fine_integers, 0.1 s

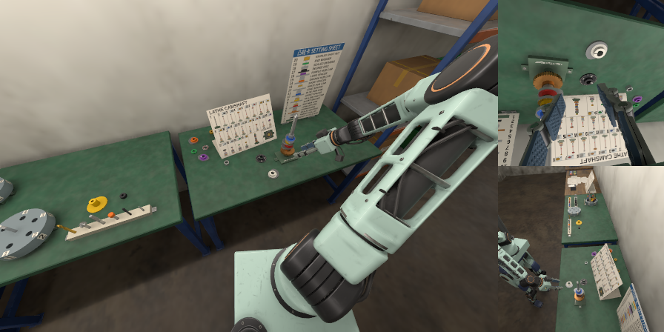R 544 -158 216, 42 42 -80, -71 70 -1, 56. Base. Camera -5 131 803, 62 -4 -78, -6 -100 0
54387,-15800,21599,-9793,23373,3144,5562,0,0,0

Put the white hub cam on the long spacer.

52804,-12068,18627,-9853,23355,3238,5561,0,0,0
